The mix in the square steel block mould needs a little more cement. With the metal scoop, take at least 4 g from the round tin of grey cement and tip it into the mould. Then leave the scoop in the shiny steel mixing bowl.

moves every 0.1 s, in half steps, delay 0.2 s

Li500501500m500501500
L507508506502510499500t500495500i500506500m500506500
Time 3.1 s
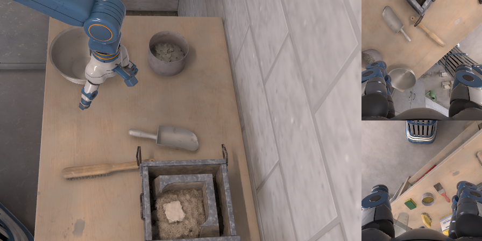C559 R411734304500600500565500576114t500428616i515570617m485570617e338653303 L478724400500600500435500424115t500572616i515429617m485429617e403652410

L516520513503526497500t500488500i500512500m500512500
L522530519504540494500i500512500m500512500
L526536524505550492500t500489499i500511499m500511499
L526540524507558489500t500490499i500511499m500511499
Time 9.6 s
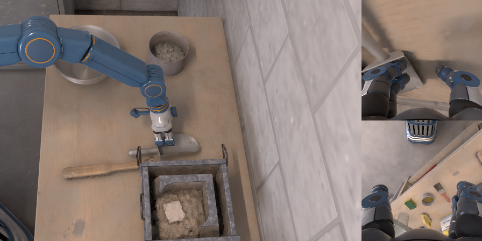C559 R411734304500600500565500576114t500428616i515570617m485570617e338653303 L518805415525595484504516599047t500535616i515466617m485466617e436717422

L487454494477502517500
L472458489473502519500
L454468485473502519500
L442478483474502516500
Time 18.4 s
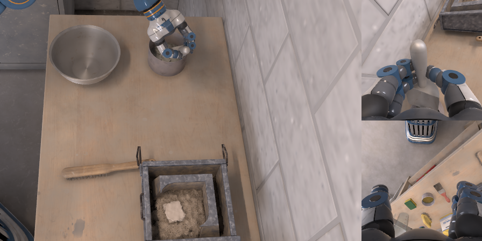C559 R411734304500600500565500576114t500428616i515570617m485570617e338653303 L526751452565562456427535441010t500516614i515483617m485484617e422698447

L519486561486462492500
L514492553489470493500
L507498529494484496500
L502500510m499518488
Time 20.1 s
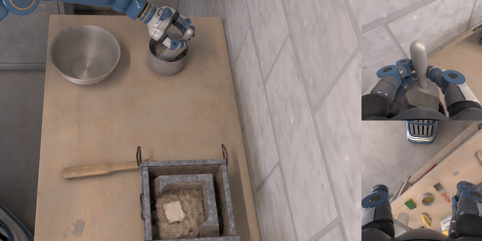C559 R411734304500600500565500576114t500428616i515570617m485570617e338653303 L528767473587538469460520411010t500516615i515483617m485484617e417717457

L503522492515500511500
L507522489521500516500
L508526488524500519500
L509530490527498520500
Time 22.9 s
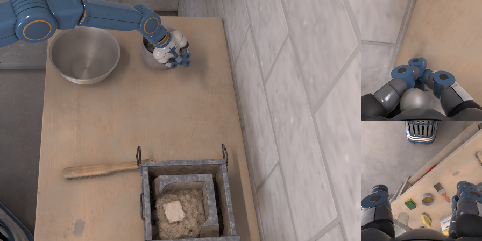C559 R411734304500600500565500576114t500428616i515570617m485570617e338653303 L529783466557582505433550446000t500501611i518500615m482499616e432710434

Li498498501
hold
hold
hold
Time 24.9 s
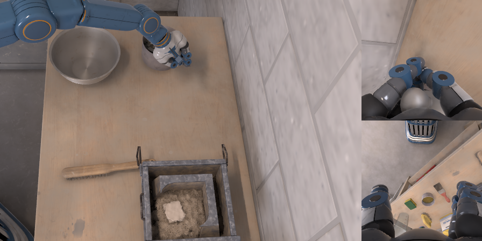C559 R411734304500600500565500576114t500428616i515570617m485570617e338653303 L529783466557582505433550446000t500502613i518497617m481497617e432710434

hold
hold
hold
hold
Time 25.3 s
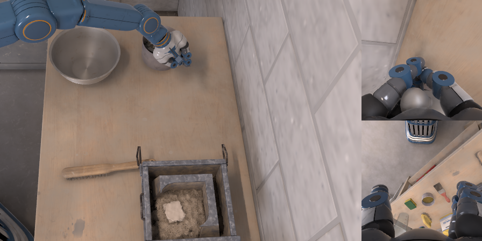C559 R411734304500600500565500576114t500428616i515570617m485570617e338653303 L529783466557582505433550446000t500502613i518497617m481497617e432710434

hold
hold
hold
hold
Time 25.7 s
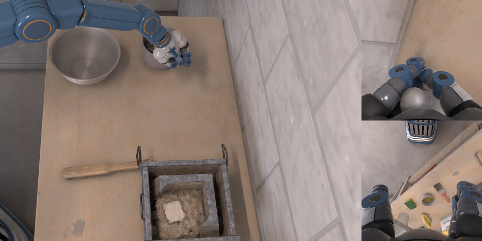C559 R411734304500600500565500576114t500428616i515570617m485570617e338653303 L529783466557582505433550446000t500502613i518497617m481497617e432710434

Li497500501
hold
hold
Lt500501502i497501499
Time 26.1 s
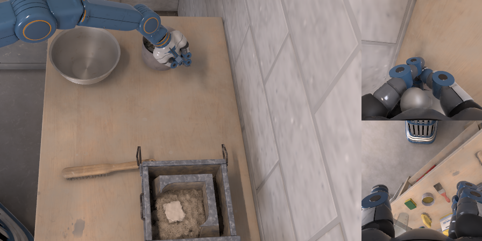C559 R411734304500600500565500576114t500428616i515570617m485570617e338653303 L529783466557582505433550446000t500502613i518496618m481497617e432710434

Lm502500500
Lt500501501
Li498500500
hold
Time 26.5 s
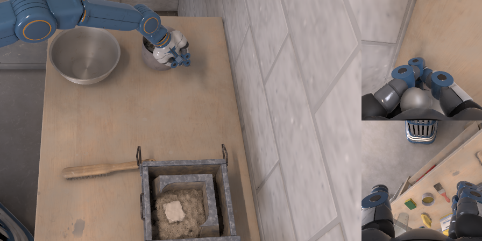C559 R411734304500600500565500576114t500428616i515570617m485570617e338653303 L529783466557582505433550446000t500503614i518497617m481497617e432710434

hold
hold
hold
hold
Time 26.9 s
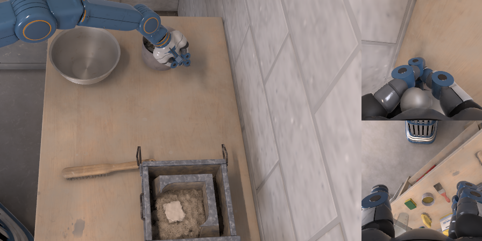C559 R411734304500600500565500576114t500428616i515570617m485570617e338653303 L529783466557582505433550446000t500503614i518497617m481497617e432710434

hold
hold
hold
hold
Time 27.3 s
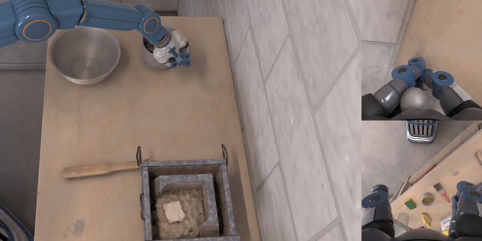C559 R411734304500600500565500576114t500428616i515570617m485570617e338653303 L529783466557582505433550446000t500503614i518497617m481497617e432710434

hold
hold
hold
hold
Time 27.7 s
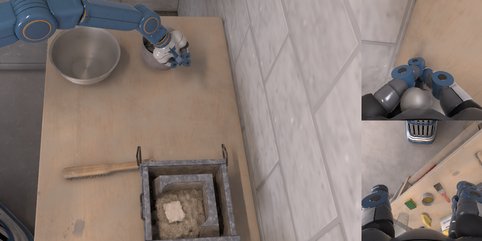C559 R411734304500600500565500576114t500428616i515570617m485570617e338653303 L529783466557582505433550446000t500503614i518497617m481497617e432710434

Li499500500
hold
hold
hold
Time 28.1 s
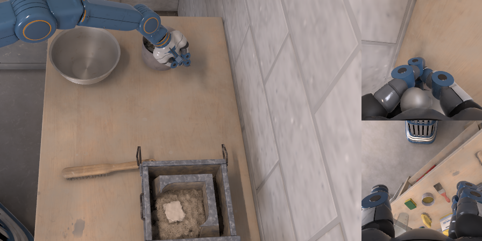C559 R411734304500600500565500576114t500428616i515570617m485570617e338653303 L529783466557582505433550446000t500503614i518497617m481497617e432710434

hold
Lm503500500
Li498500500
hold
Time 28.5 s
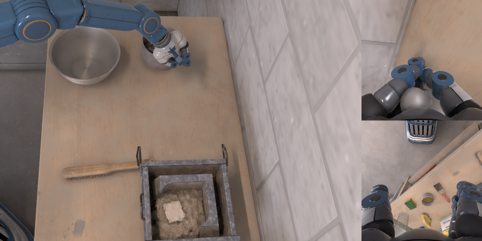C559 R411734304500600500565500576114t500428616i515570617m485570617e338653303 L529783466557582505433550446000t500503614i519497617m481497617e432710434

hold
Lm502500500
hold
hold
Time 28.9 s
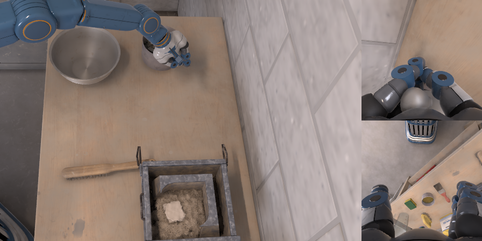C559 R411734304500600500565500576114t500428616i515570617m485570617e338653303 L529783466557582505433550446000t500503614i519497617m482497617e432710434

hold
hold
hold
hold
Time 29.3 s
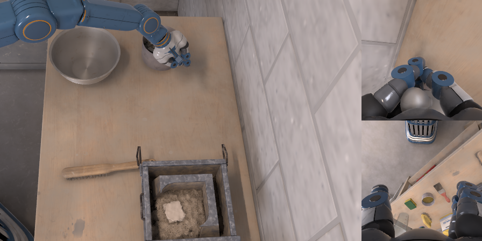C559 R411734304500600500565500576114t500428616i515570617m485570617e338653303 L529783466557582505433550446000t500503614i519497617m482497617e432710434

hold
hold
hold
hold
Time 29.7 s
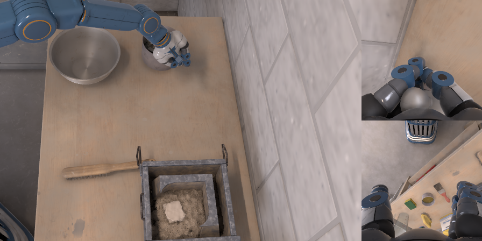C559 R411734304500600500565500576114t500428616i515570617m485570617e338653303 L529783466557582505433550446000t500503614i519497617m482497617e432710434

hold
Lt500502501
hold
hold
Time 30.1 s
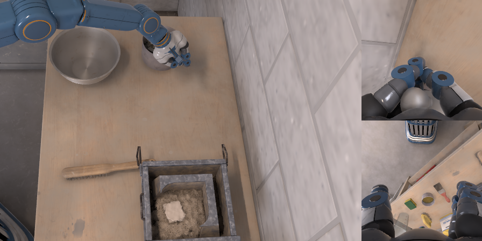C559 R411734304500600500565500576114t500428616i515570617m485570617e338653303 L529783466557582505433550446000t500503614i519497617m482497617e432710434

hold
hold
hold
hold
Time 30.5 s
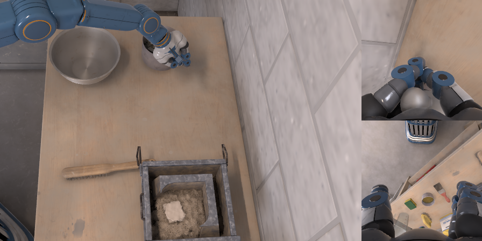C559 R411734304500600500565500576114t500428616i515570617m485570617e338653303 L529783466557582505433550446000t500503614i519497617m482497617e432710434

hold
hold
hold
hold
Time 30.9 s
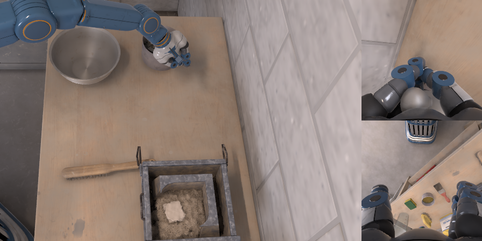C559 R411734304500600500565500576114t500428616i515570617m485570617e338653303 L529783466557582505433550446000t500503614i519497617m482497617e432710434

hold
hold
hold
hold
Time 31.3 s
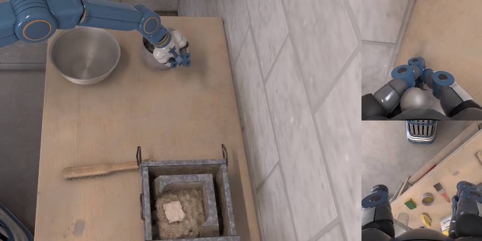C559 R411734304500600500565500576114t500428616i515570617m485570617e338653303 L529783466557582505433550446000t500503614i519497617m482497617e432710434

hold
hold
hold
hold
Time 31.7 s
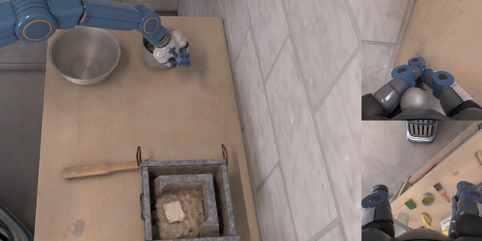C559 R411734304500600500565500576114t500428616i515570617m485570617e338653303 L529783466557582505433550446000t500503614i519497617m482497617e432710434

hold
hold
hold
hold
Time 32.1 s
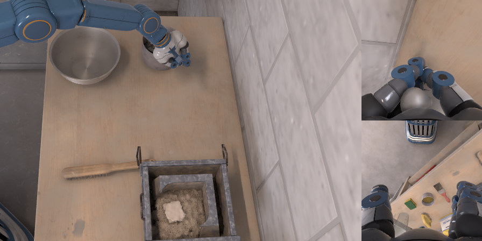C559 R411734304500600500565500576114t500428616i515570617m485570617e338653303 L529783466557582505433550446000t500503614i519497617m482497617e432710434

hold
hold
hold
hold
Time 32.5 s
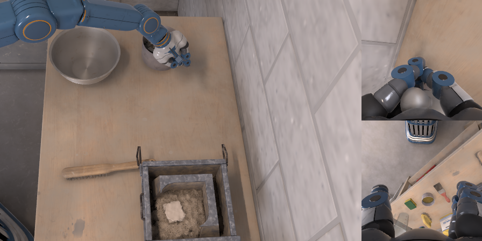C559 R411734304500600500565500576114t500428616i515570617m485570617e338653303 L529783466557582505433550446000t500503614i519497617m482497617e432710434

hold
hold
hold
hold
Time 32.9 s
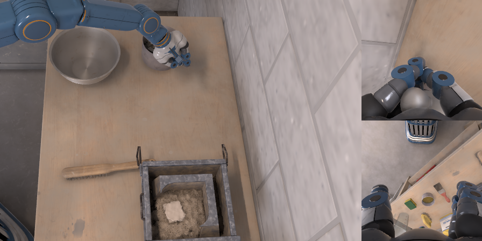C559 R411734304500600500565500576114t500428616i515570617m485570617e338653303 L529783466557582505433550446000t500503614i519497617m482497617e432710434

hold
hold
hold
Li497500500
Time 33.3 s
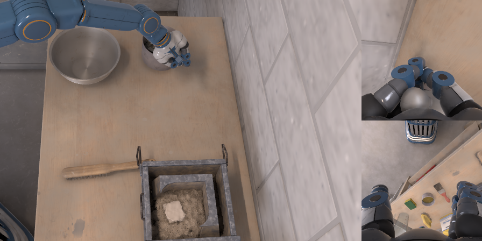C559 R411734304500600500565500576114t500428616i515570617m485570617e338653303 L529783466557582505433550446000t500503614i519497617m482497617e432710434

hold
hold
Li498500500
hold
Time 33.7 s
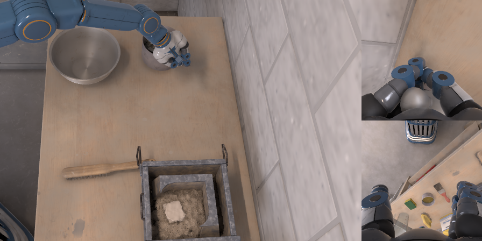C559 R411734304500600500565500576114t500428616i515570617m485570617e338653303 L529783466557582505433550446000t500503614i518498617m482497617e432710434

hold
hold
hold
hold
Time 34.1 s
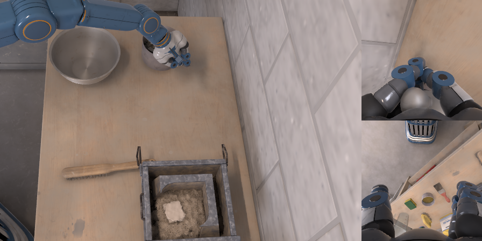C559 R411734304500600500565500576114t500428616i515570617m485570617e338653303 L529783466557582505433550446000t500503614i518498617m482497617e432710434

hold
hold
hold
hold
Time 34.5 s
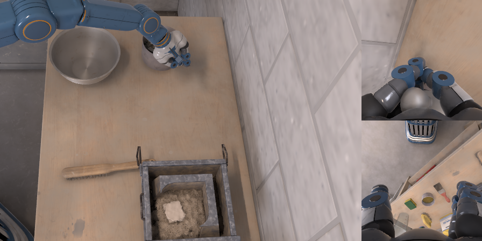C559 R411734304500600500565500576114t500428616i515570617m485570617e338653303 L529783466557582505433550446000t500503614i518498617m482497617e432710434

hold
L494498502497500497500i499500500m501499500
L491496505492502495500t500505502i499496501m501496501
L488494509488502490500t500516504i499486504m501486503
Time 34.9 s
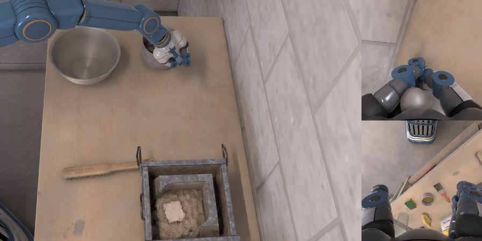C559 R411734304500600500565500576114t500428616i515570617m485570617e338653303 L528783466557582505433550446000t500503614i518498617m482497617e432710434

L486492509484502487500t500523503i499477502m501477501
L484490508482502487500t500523501i499480499m501478500
L484488508482504486500t500517500i498481499m502481499
L485488510481504484500t500510499i498487499m502488499
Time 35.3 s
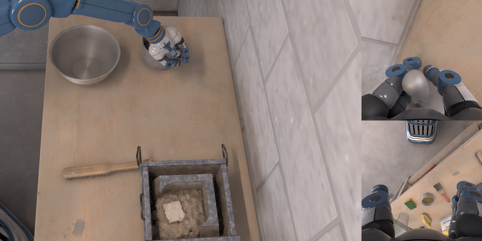C559 R411734304500600500565500576114t500428616i515570617m485570617e338653303 L526781467563577496436550441007t500517617i518488619m482488619e428707440

L483490513479504484500t500504500i498492500
L485490510482504486500
L486492508484502487500
L489494506486502490500
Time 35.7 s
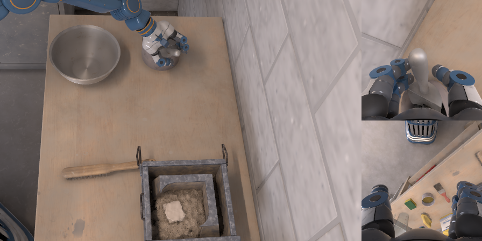C559 R411734304500600500565500576114t500428616i515570617m485570617e338653303 L522779470572568484440548436033t500529616i516474618m484474617e421706451

L491496505489502493500t500499499m501500500
L495496504
L498498501
L500500500499500498500
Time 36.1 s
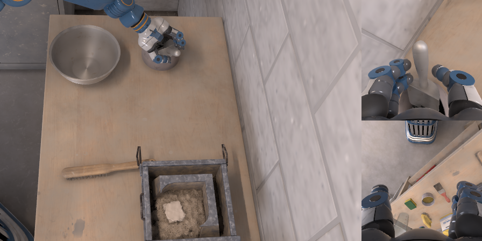C559 R411734304500600500565500576114t500428616i515570617m485570617e338653303 L520778471576561477442546433034t500529616i516473618m485473617e416708457

L500500500
hold
hold
hold
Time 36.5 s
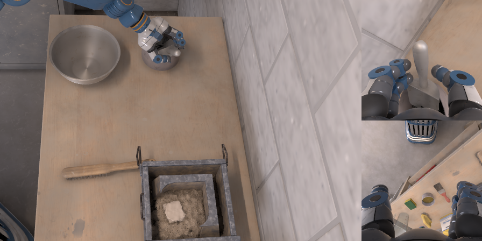C559 R411734304500600500565500576114t500428616i515570617m485570617e338653303 L520778471576560477443546432033t500528615i516473618m485473617e416708457

hold
hold
hold
L498500501500504500500t500498500i500503500m500502500
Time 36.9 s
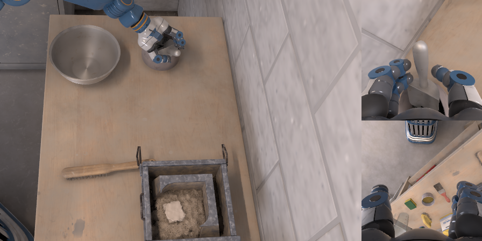C559 R411734304500600500565500576114t500428616i515570617m485570617e338653303 L520778471576560477443546432033t500528615i516473618m485473617e416708457

L496500501503506501500t500496500i500505500m500504500
L498502501i500505500m500504500
L500500500500500500500t500496500i500506500m500505500
Lt500496500i500506499m500505500
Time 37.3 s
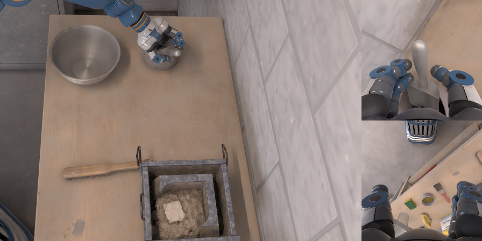C559 R411734304500600500565500576114t500428616i515570617m485570617e338653303 L520778471575561476441547434029t500526615i516475618m485475617e416709457

Lt500496500i500506499m500505500
Lt500496500i500506500m500505500
Lt500496500m500505500
Lt500496500i500499500m500505500
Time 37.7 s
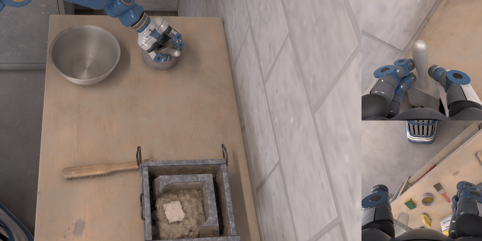C559 R411734304500600500565500576114t500428616i515570617m485570617e338653303 L520778471575561475441547434020t500522616i516481617m485479617e416709457

Lt500501500m500505500
Lm500506501
Lm500506503
Lt500491496i500508497m500506496
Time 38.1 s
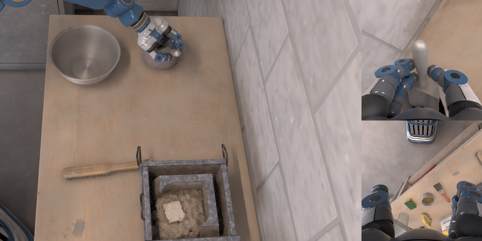C559 R411734304500600500565500576114t500428616i515570617m485570617e338653303 L520778471575561476441547434016t500521616i515480618m485484618e416709457

Lt500483491i500514493m500513490
Lt500478485i500519489m500517483
Lt500481487m500516486
Lm500515488
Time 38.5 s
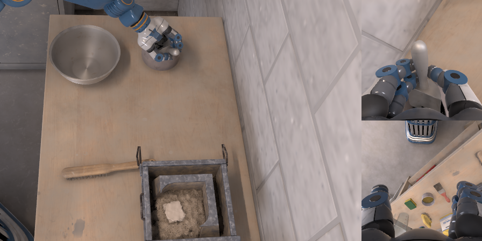C559 R411734304500600500565500576114t500428616i515570617m485570617e338653303 L520778471575561475441547434010t500518614i515484616m485487618e416709457

Lt500484490m500515490
Lt500495497i500505497m500506496
Lt500496498m500505497
Li499504498m501506497
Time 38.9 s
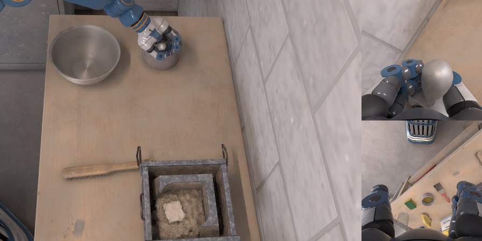C559 R411734304500600500565500576114t500428616i515570617m485570617e338653303 L520778471575561475441547434000t500505607i516495610m484496611e416709457

Lt500495497
Li499505497m501506496
hold
Lt500497499i499503499m501504498
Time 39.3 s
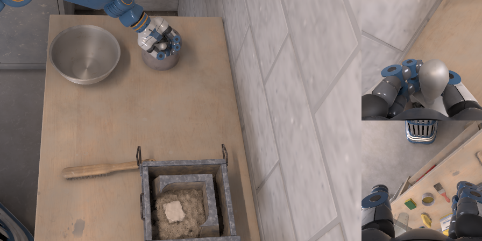C559 R411734304500600500565500576114t500428616i515570617m485570617e338653303 L520778471575561476441547434000t500505608i516495611m484496612e416709457

Lt500501501i499500501m501501500
Lt500504504i499497503m501498502
Lt500508505i500494504m501495504
Lt500509505i499493504m501494504
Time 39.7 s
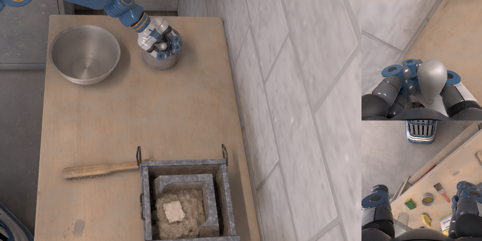C559 R411734304500600500565500576114t500428616i515570617m485570617e338653303 L520778471575561476441547434000t500506609i516494612m484496612e416709457

Lt500506504m501496504
Lt500496498i500503498m501504499
Lt500487491i500510493m500512493
Lt500483487i500514490m500516490
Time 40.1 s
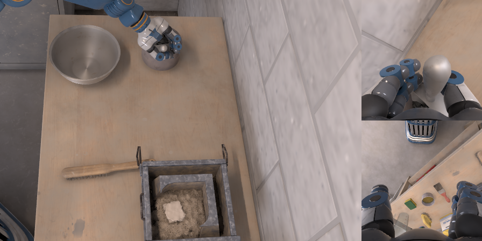C559 R411734304500600500565500576114t500428616i515570617m485570617e338653303 L520778471575561476441547434002t500514614i515488616m485491617e416709457

Lt500487490m500512492
Lt500495496i500504497m501506496
Lt500500501i499500501m502501500
Lt500504503i499497503m501497503
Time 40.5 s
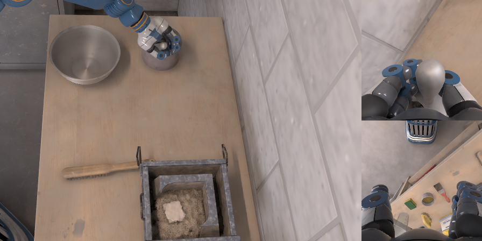C559 R411734304500600500565500576114t500428616i515570617m485570617e338653303 L520778471575561476441547434000t500504608i516496611m483499613e416709457

Lt500508504i499494504m501494504
Lt500509505i499493504m501493505
Lt500507504
Lt500497499i499502499m502504500
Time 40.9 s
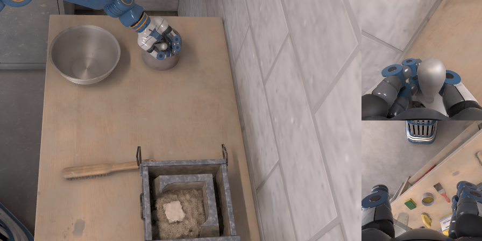C559 R411734304500600500565500576114t500428616i515570617m485570617e338653303 L520778471575561476441547434000t500509611i516493614m483496615e416709457

Lt500487492i499510494m501513493
Lt500483487i500514490m501518488
Lt500487489i500511492m500514489
Lt500494495i500506496m501508495
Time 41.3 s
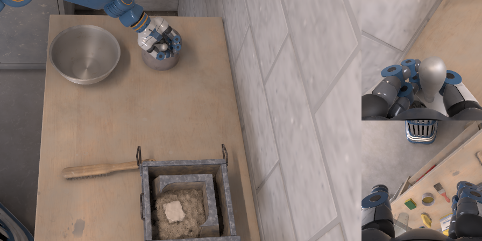C559 R411734304500600500565500576114t500428616i515570617m485570617e338653303 L520778471575561476441547434000t500507611i515494613m484497617e416709457

Lt500499500i499501500m502501500
Lt500504503i499497502m502496503
Lt500507505i499494504m502493504
Lm502495503
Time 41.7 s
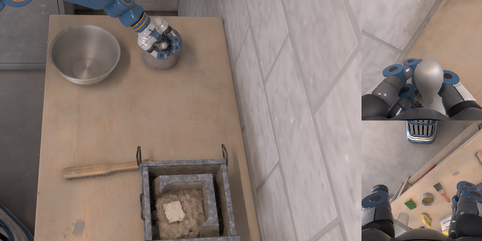C559 R411734304500600500565500576114t500428616i515570617m485570617e338653303 L520778471575561476441547434000t500504609i517496612m482500615e416709457

Lt500500501i499500500m502501500
Lt500496498i499503498m502505498
Lt500493495i499506496m501508495
Lt500493495i499506496m501509495
